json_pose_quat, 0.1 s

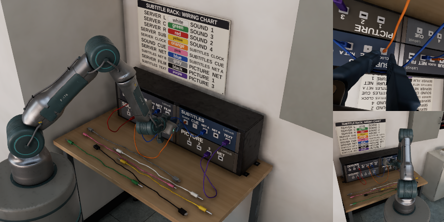R 609 -323 196, 90 -7 -43, 14 98 13, 21. Base. Camera -738 -980 1170, 76 40 -52, 46 -89 -1
{"arm": {"position": [0.609, -0.323, 0.196], "rotation": [0.533, 0.096, 0.841, 0.019], "gripper": 0.021}, "base": [0.000, 0.000, 0.000]}

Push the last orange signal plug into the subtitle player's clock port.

{"arm": {"position": [0.554, -0.311, 0.211], "rotation": [0.486, 0.093, 0.869, 0.025]}}
